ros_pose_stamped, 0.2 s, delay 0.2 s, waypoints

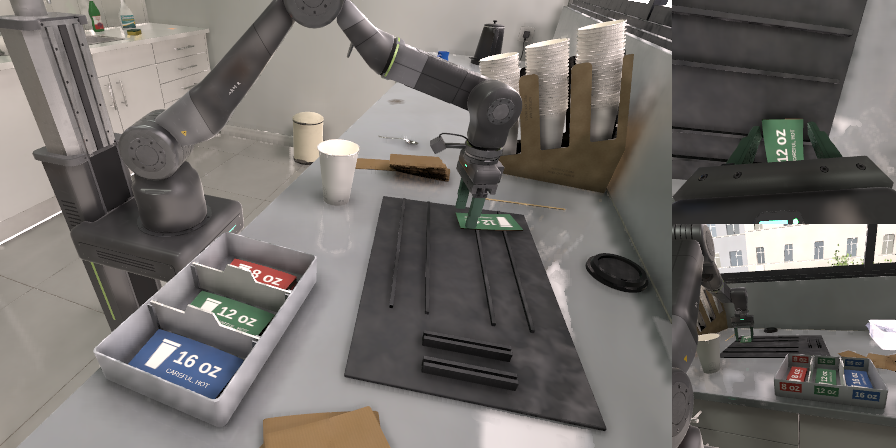R 706 118 35, 0 0 -100, -29 96 0, 67. Base. Camera 630 -626 448, -22 80 -55, 96 29 4
pose: {position: {x: 0.7063, y: 0.1184, z: 0.0347}, orientation: {x: -0.146, y: 0.989, z: -0.001, w: 0.000}}
gripper: {position: 0.0668}
base: {forward: 0.0000, left: 0.0000, turn_left: 0.000}

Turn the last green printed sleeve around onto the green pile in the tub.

pose: {position: {x: 0.7057, y: 0.1166, z: 0.0348}, orientation: {x: -0.143, y: 0.990, z: -0.001, w: 0.002}}
base: {forward: 0.0008, left: 0.0007, turn_left: 0.000}
